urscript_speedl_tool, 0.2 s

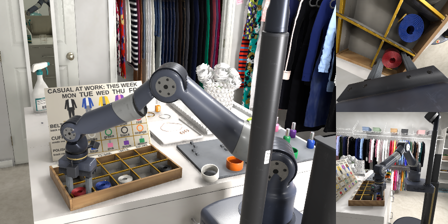R -272 649 994, 1 100 0, 97 0 -23, 54. Base. Camera 1592, 1 34 94, 100 -3 0

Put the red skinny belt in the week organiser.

speedl(in_tool([0.000, -0.002, 0.002, 0.00, 0.00, 0.00]), a=5)
rq_move(96)
set_base([0.000, 0.000, 0.00])
